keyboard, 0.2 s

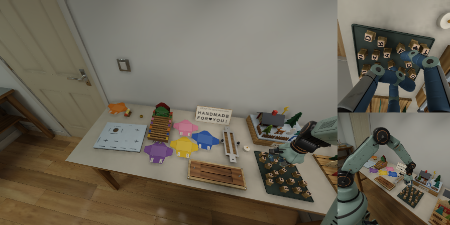R 545 636 283, 0 100 1, 51 -1 86, 33, tips 0 28 103, 20 12 147, -20 12 147. Base. Head 11 44. Camera 737, 0 70 71, 100 0 0

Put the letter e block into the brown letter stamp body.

> f2 w1 x1
